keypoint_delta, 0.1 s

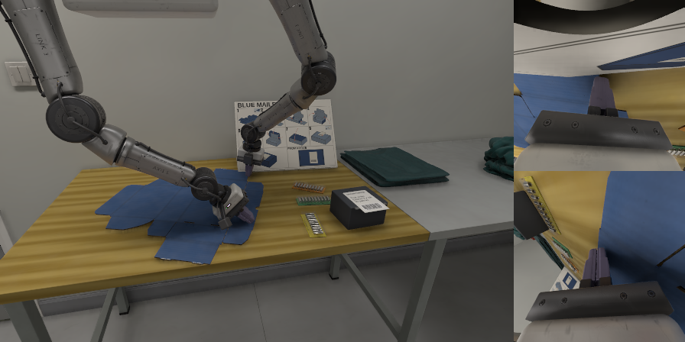R -27 462 723, 68 71 16, -70 70 -13, 0. L -35 460 1049, -12 99 10, 96 14 -23, 0. Base. Camera 480, 0 40 92, 100 1 0

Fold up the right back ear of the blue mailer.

R500502499502498500494505498 L500499499 B500500500
